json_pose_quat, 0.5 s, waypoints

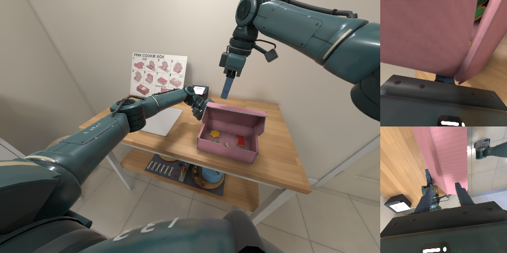R 549 42 253, 1 13 -99, -100 3 0, 55. L 629 54 51, -2 -79 -61, 1 61 -79, 0. Base. Head 19 40. Camera 110 27 445, 72 24 -64, 32 -95 0
{"right": {"position": [0.549, 0.042, 0.253], "rotation": [0.047, -0.696, 0.715, 0.044], "gripper": 0.055}, "left": {"position": [0.629, 0.054, 0.051], "rotation": [0.007, -0.010, -0.897, 0.442], "gripper": 0.000}, "base": [0.000, 0.000, 0.000], "head": [0.324, 0.700]}

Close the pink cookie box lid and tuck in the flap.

{"right": {"position": [0.543, 0.046, 0.218], "rotation": [0.050, -0.696, 0.716, 0.040]}, "left": {"position": [0.629, 0.053, 0.051], "rotation": [0.004, -0.012, -0.899, 0.439]}, "head": [0.314, 0.700]}
